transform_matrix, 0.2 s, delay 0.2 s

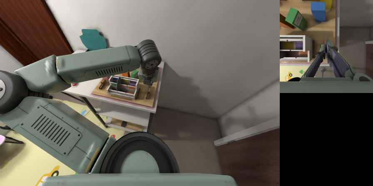R 612 -55 123, 41 -11 -91, -26 -97 0, 2. Base. Camera 232 0 502, 63 0 -78, 0 -100 0
matrix: 0.878 -0.256 0.405 0.612 -0.232 -0.967 -0.107 -0.055 0.419 0.000 -0.908 0.123; gripper: 0.002
base: 0.000 0.000 0.000

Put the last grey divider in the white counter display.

matrix: 0.878 -0.256 0.405 0.619 -0.232 -0.967 -0.107 -0.018 0.419 0.000 -0.908 0.188; gripper: 0.000
